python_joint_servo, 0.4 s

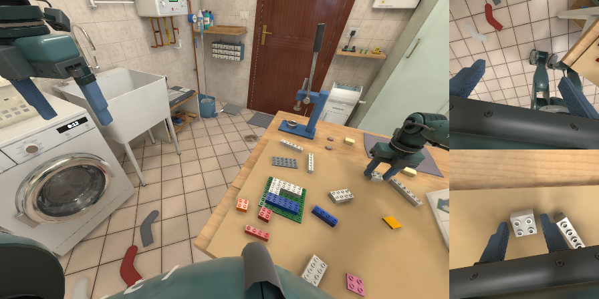R joints 89 44 -110 45 -75 75 8, 575 -458 35, 0 0 -100, -15 -99 0, 47. L joints -6 121 32 113 128 -97 36, 333 328 336, 0 0 -100, 0 -100 0, 110. Torso joints 373. Base. Camera 112 14 489, 74 12 -66, 16 -99 0
right.servo_j([1.553, 0.774, -1.927, 0.787, -1.314, 1.304, 0.132])
right.gripper.move(0.047)
left.servo_j([-0.108, 2.108, 0.555, 1.974, 2.230, -1.701, 0.632])
left.gripper.move(0.110)
torso.move(0.373)
base.move(0.000, 0.000, 0.000)

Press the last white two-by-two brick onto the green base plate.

right.servo_j([1.546, 0.771, -1.926, 0.783, -1.313, 1.298, 0.130])
right.gripper.move(0.007)
